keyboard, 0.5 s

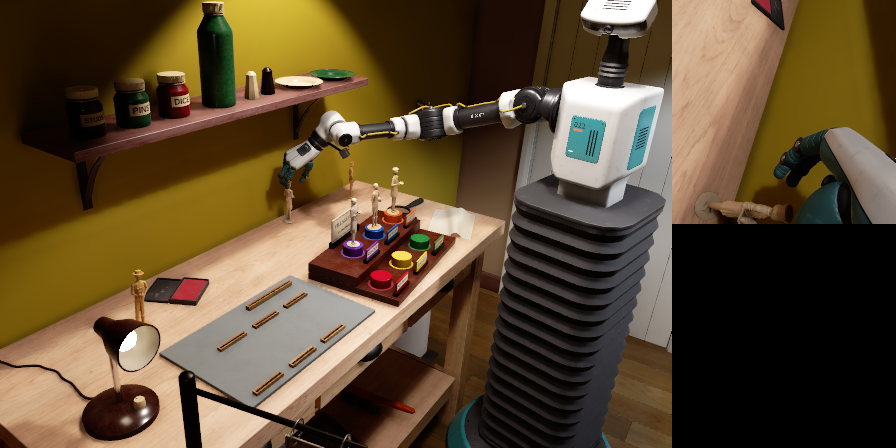R -119 655 1741, -25 90 35, -78 2 -62, 45, tips 15 17 124, 24 76 125, 7 77 125, -10 40 66, -21 39 60. Base. Camera 1684, 1 42 91, 100 -2 0

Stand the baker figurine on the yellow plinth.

> a15 f35 w17 q7
